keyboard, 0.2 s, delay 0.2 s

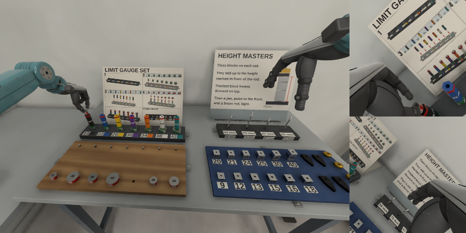R 273 160 319, 0 100 0, -5 0 100, 96, tips 15 -12 123, 21 106 124, 4 106 125. L -407 339 529, 0 100 0, -5 0 -100, 6, tips 15 -32 124, 16 -63 125, 6 -43 74. Base. Camera 463, 0 59 81, 100 0 0

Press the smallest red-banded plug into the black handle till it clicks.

L> f1 x6 thumb 0 -2 0 index 0 3 0
